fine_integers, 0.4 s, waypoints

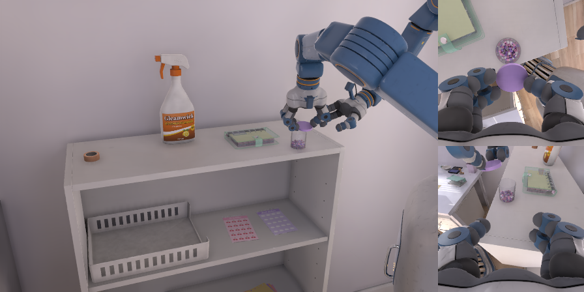R 414 -219 1109, 56 70 -43, 78 -62 0, 60, tips 0 -42 116, 15 40 117, -15 40 117. L 467 -67 1143, 6 -22 -97, -88 -47 5, 34, tips 0 29 108, 15 -28 110, -16 -26 109. Camera 223 965 1482, 41 -83 -37, -90 -44 0
41409,-21909,110932,-20986,-10086,-13172,6003,0,-4221,11620,1524,4035,11705,-1545,4049,11733,46721,-6727,114326,25510,-15282,2499,3374,0,2892,10785,1503,-2845,10973,-1575,-2638,10934

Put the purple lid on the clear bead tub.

41509,-21897,110952,-21100,-10099,-13013,6021,0,-4212,11625,1524,3981,11697,-1545,3988,11728,47908,-8376,112914,25515,-15275,2497,1907,0,2207,10465,1536,-2311,10703,-1533,-2244,10731
